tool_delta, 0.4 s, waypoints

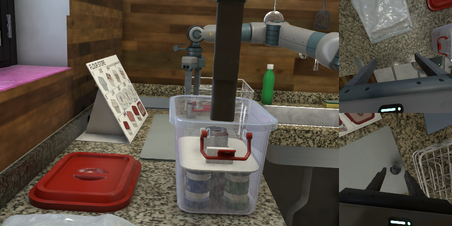R 110 283 1576, 0 100 0, 54 0 84, 61. L 69 82 445, 0 100 0, 14 0 99, 128. Base. Camera 392, 1 23 97, 100 -4 0

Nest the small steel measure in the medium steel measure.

R499500536500500500497 L500500500 B500500500
